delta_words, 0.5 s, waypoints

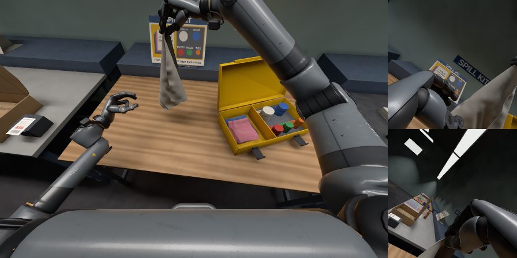R -97 162 511, -64 75 19, -72 -66 22, 0, tips 16 38 125, 24 50 125, 6 50 126, -14 43 56. L -263 392 423, 92 11 38, 34 27 -90, 30, tips 17 -23 124, 26 -70 125, 6 -70 125, -13 -40 66. Base. Head 0 55. Camera 655, 0 82 57, 100 0 0

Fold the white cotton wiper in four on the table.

R right 0t504524491i499491496m500489494r500500500 L right 1 tipaway 0 open 1t500500500i500500500m500499500r500500500 B500500500
